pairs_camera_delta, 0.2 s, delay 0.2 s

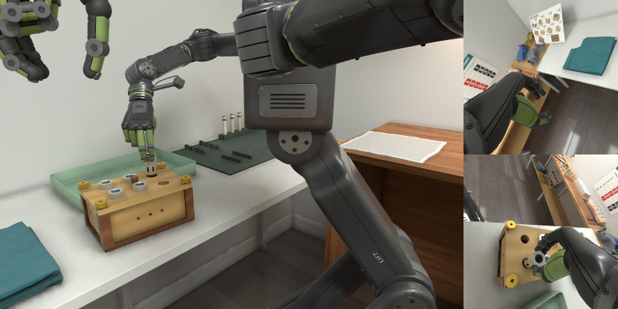R -214 -1 878, 3 95 32, 10 31 -95, 27, tips 15 24 124, 24 66 125, 6 66 125, -10 43 56, -22 42 51. L -160 -85 321, 2 95 31, 99 -6 11, 34, tips 15 -22 125, 24 -71 125, 6 -71 125, -10 -40 66, -21 -39 59. Base. Camera 1192, -3 -95 -31

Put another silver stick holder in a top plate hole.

R: position x=+0 y=+11 z=+4 grip=-15 thumb thumb_x=+1 thumb_y=+14 thumb_z=-3 index index_x=-1 index_y=-6 index_z=-1 middle middle_x=+0 middle_y=-5 middle_z=-2 ring ring_x=+0 ring_y=-1 ring_z=+0 little little_x=+1 little_y=+0 little_z=+0 | L: grip=-1 thumb thumb_x=+1 thumb_y=+0 thumb_z=+0 index index_x=+0 index_y=+0 index_z=+0 middle middle_x=+0 middle_y=+0 middle_z=+0 ring ring_x=+0 ring_y=+0 ring_z=+0 little little_x=+0 little_y=+0 little_z=+0 | base forward=+0 left=+0 turn_left=+0.0
